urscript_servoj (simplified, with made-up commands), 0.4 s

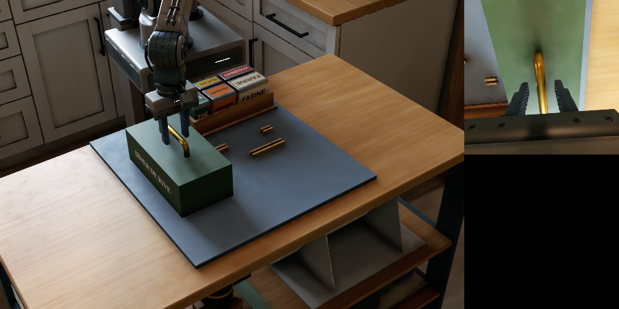R joints -2 40 -35 91 26 57 -44, 572 -210 136, 0 0 -100, 5 -100 0, 40. Torso joints 547. Base. Camera 1726 -684 1015, -70 38 -60, 49 87 -3
servoj([-0.0315, 0.6947, -0.6180, 1.5933, 0.4494, 1.0024, -0.7764])
rq_move(161)
set_torso([0.547])
set_base([0.000, 0.000, 0.0000])

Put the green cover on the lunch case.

servoj([-0.0311, 0.6955, -0.6160, 1.5972, 0.4506, 0.9968, -0.7776])
rq_move(254)
